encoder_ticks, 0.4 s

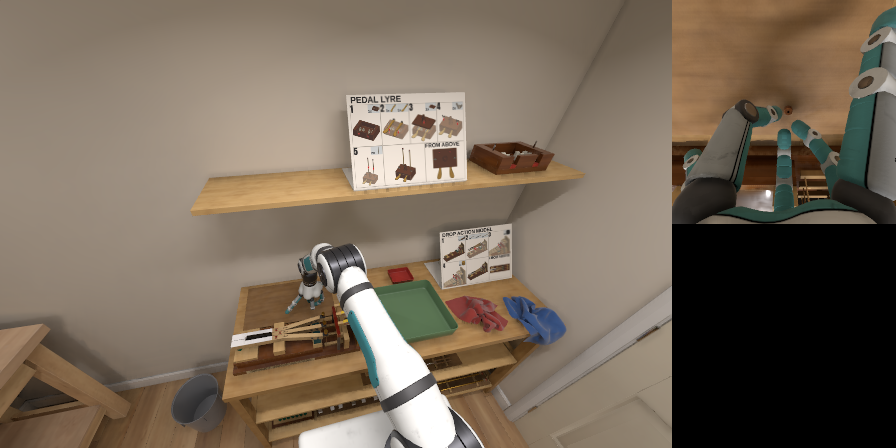R joints -12 70 69 0 42 158, 690 140 902, 0 0 -100, -82 -57 0, 19, tips 0 -17 146, 112 -36 130, 11 14 146, -10 14 146, -113 -37 129. Torso joints 876. Base. Camera 30 170 1838, 79 -17 -59, -21 -98 0
1907,2839,2829,2051,2523,3843,19,0,-17,146,112,-36,130,11,14,146,-10,14,146,-113,-37,129,876,0,0,2048

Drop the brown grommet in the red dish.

1912,2875,2807,2050,2510,3844,18,0,-16,146,114,-37,128,11,14,146,-10,14,146,-113,-37,129,876,0,0,2048
